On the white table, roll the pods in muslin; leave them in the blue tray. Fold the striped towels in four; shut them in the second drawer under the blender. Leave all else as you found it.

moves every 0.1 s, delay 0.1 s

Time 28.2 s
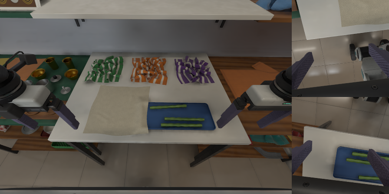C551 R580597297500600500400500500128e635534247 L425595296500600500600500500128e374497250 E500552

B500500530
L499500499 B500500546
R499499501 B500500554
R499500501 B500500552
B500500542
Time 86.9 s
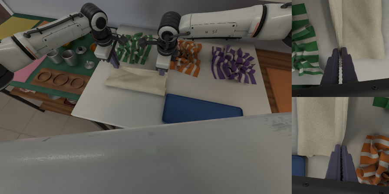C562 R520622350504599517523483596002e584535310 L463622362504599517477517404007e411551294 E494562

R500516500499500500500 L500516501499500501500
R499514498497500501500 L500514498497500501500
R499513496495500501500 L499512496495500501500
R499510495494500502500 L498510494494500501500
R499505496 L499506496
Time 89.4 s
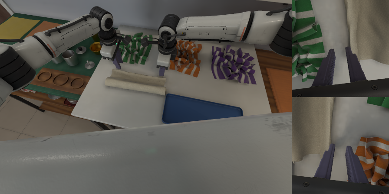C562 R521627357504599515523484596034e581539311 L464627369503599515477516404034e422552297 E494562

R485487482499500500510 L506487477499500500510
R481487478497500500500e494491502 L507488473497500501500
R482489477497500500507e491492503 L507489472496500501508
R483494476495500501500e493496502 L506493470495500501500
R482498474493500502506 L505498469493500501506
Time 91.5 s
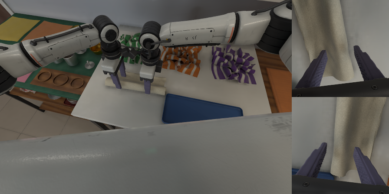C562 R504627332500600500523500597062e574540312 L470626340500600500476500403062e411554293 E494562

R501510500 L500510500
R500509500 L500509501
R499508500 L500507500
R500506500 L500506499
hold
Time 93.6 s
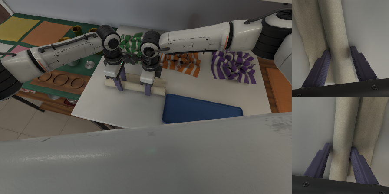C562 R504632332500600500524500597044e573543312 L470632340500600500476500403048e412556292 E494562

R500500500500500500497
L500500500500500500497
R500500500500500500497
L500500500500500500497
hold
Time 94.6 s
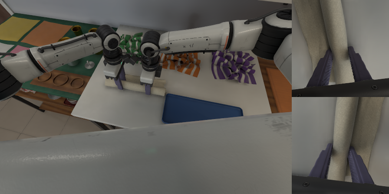C562 R504632332500600500523500597036e573543312 L470632340500600500476500403036e412556292 E494562

R500500501500500500497 L500500500500500501497
hold
hold
R500495500 L500496499
R500491499 L500491499
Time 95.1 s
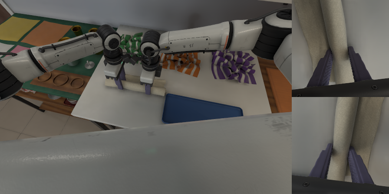C562 R504632332500600500523500597035e573542312 L470632340499600500477500403035e413556292 E494562

R500489499 L499488499
R500488499 L499488498
R500488499 L500489499
R500488498 L500488498
R499483495 L499482495
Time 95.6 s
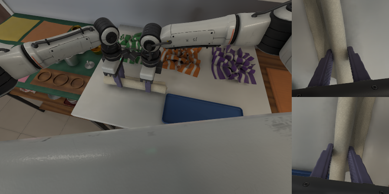C562 R504625332500600500523500597033e574539312 L470626339500600500477500403033e411553293 E494562

R498477492 L498477492
R498475491 L497476491
R498476491 L498477491
R498479492499501499500 L498479492
R499482493 L498481493
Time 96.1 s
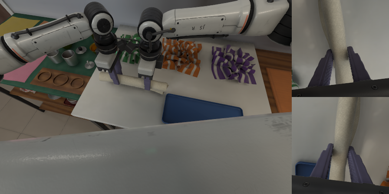C562 R503613327500600500523500597033e576534313 L469613335500600500477500403033e407549292 E494562

R499485494 L499485494
R499488496500500500500 L499489495
L499494497
hold
R500500500
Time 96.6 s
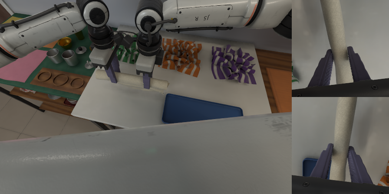C562 R502607325500600500524500597033e576530313 L468607332500600500477500403033e405546292 E494562

hold
hold
hold
hold
L500499500
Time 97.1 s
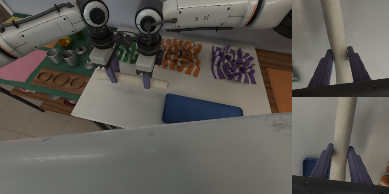C562 R502607325500600499524501597033e575530313 L468607332499600500477500403033e405546292 E494562

hold
hold
L500500500
hold
hold
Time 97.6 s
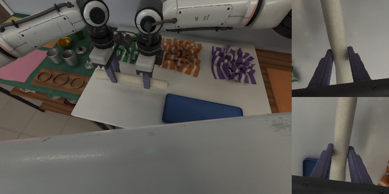C562 R502607325500600499524501597033e575530313 L468607333499600500477500403033e405546292 E494562

hold
L500500500
hold
hold
R500500500500500500497 L500500500500500500497
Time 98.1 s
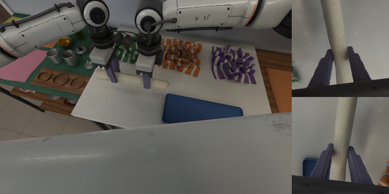C562 R502607325500600499524501597033e575530313 L468607333499600500477500403033e405546292 E494562

hold
hold
L500500500500500500497
R500500500500500500497 L500500500500500500497
hold
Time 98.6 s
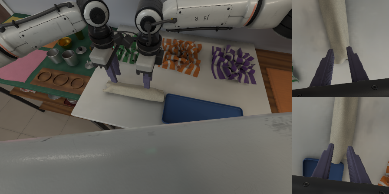C562 R502607325500600499524501597027e575530313 L468607333499600500477500403027e405546292 E494562

R500500500500500500497 L500500500500500500497
hold
R500500500500500500497 L500500500500500500497
hold
R500500500500500500497 L500500500500500500497
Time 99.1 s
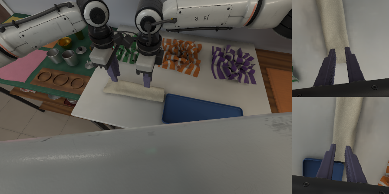C562 R502607325500600499524500597021e575530313 L468607333499600500477500403021e405546292 E494562

hold
R500500500500500500497 L500500500500500500497
hold
R500500500500500500497 L500500500500500500497
hold
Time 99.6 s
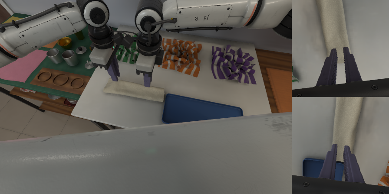C562 R502607325500600499524500597012e575530313 L468607333499600500477500403012e405546292 E494562

R500500500500500500497 L500500500500500500497
hold
R500500500500500500497 L500500500500500500497
hold
R500500500500500500497 L499500500500500499530
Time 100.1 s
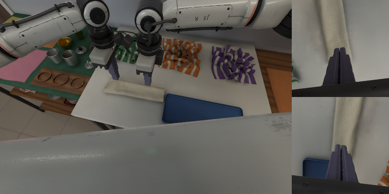C562 R502607325500600499524500597001e575530313 L468607333499600500477500403001e405546292 E494562

L496503501499500497500
L493506502498500494539
L490507503498500491500
L488508502498500489527
L486509503498500488500
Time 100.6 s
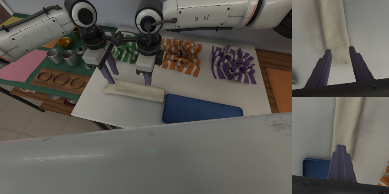C562 R502607325500600499524500597000e575530313 L464610334513599497477500403052e398549287 E494562

L485510503498500487513
L485511503497500486500
L484511504496500486513
L483510505497500486500
L483510504497500485511
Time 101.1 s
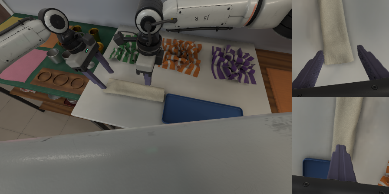C562 R502607325500600499524500597000e575530313 L456615336536593492477500403078e391554279 E494562

L483510503497500486500
L484509504498500487510
L486508504498500488500
L487507503498499489506
L489506503498500491500
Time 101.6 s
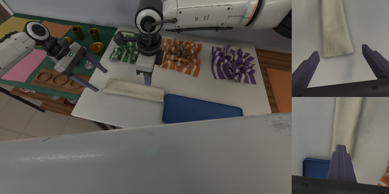C562 R502607325500600499524500597000e576530313 L447620338558580487477502403104e388560274 E494562

L491505502498500493500
L496503501499500496500
hold
hold
R503505498500500500510 L503501498501500506489
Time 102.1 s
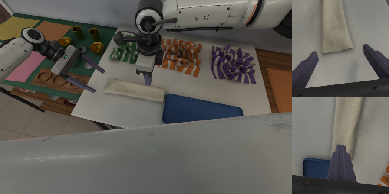C562 R502607325500600499524500597000e575530313 L444622338566574486477502403105e390562274 E494562

R507509496500500500509 L505502496502500512479
R509511495 L507502494503500514500
R508511495500500500512 L506502494503500513468e494491499
R507511495 L505502495503500513500
R508511495500500500506 L506502495503500513489
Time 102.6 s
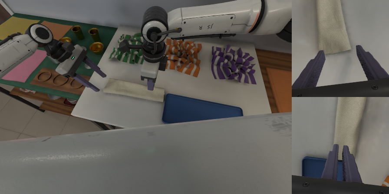C562 R506612323500600499524501597009e579532312 L447623336548587489477501403073e387559273 E494562

R509511495 L507501495503500513500
R508511495500500500504 L506501495503500513490
R507510495 L506501495502500513500
R508510495500500500504 L506501495502500513489
R508511495 L505501495503500513500
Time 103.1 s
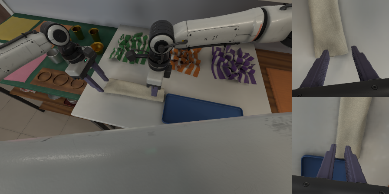C562 R510618320500600500523500597024e583535311 L450624333524597495477500403042e388556276 E494562

R508511495500500500504 L506501494503500513489
R508511495 L506500494502500513500
R507511496 L506501495502500512500
R504512498 L503507497501500508500
R501513499 L500512499
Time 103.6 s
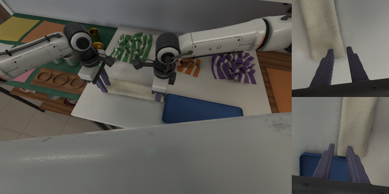C562 R514624317500600500524500597028e586538309 L453625330500600500477500403030e394555282 E494562

R500513500 L499513500500500500500
R500512500 L500512500
R500510500 L501510500
R500507500 L500508500
R500504500
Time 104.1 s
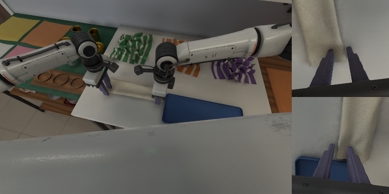C562 R515631317500600499524500597028e586542309 L453631330499600500477500403030e396557282 E494562

L500501500
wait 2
R500501500 L500501500
R500503500 L500504500
R500504500 L500505500
R500501500 L500504500
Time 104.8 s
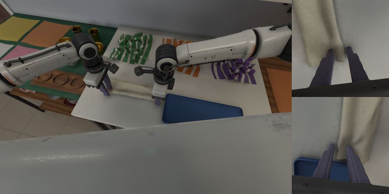C562 R515632317500600500524500597028e586542309 L453632330500600500477500403030e396558282 E494562

R500501500
hold
R500501501500500500493 L500502500499500500493
R501501502 L500502501
R501501503500500500486 L501502503500500500485
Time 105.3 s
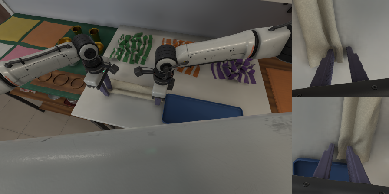C561 R514632318500600500524500597028e586543309 L453633330500600500477500403029e396558282 E494562

R501501504 L501502503
R501501504500500500489 L500502503499500500493
R501501503 L500502503
R501502503500500500495 L501502503500500500495
R501502503 L501502503
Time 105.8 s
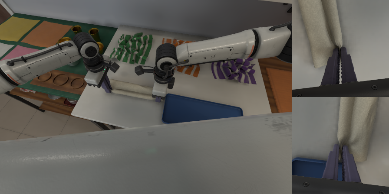C562 R515633319500600500524500597004e586543309 L454633332500600500477500403002e397558283 E494562

R501503503 L500502502
hold
L499502501
R500503500
hold
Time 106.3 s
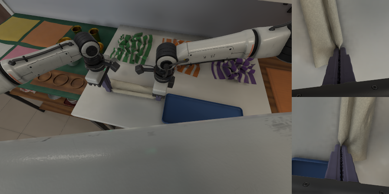C561 R515633320500600500524500597003e586543309 L454633333500600500477501403002e398558284 E494562

hold
hold
L499503500
hold
hold
L499503500499500501500
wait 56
R500498500 L499498501
R501493501 L500493501
